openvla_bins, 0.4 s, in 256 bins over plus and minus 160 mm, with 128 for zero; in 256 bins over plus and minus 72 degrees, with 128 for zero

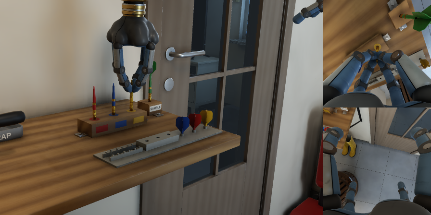R 441 -191 1130, -54 61 57, 84 33 44, 195, tips 0 -110 179, 109 0 179, 0 109 179, -109 0 179. L -79 -59 1119, -5 96 28, 58 -20 79, 0, tips 0 9 178, 9 0 179, -1 -10 178, -10 0 179. Base. Camera 363, 4 -96 -28

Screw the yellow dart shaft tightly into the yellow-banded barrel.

128 128 128 128 128 128 255 128 128 128 128 128 128 128 128 128 128 128 128 128 128 128 125 200 149 0 128 128 128 128 128 128 128 128 128 128 128 128 128 128 128
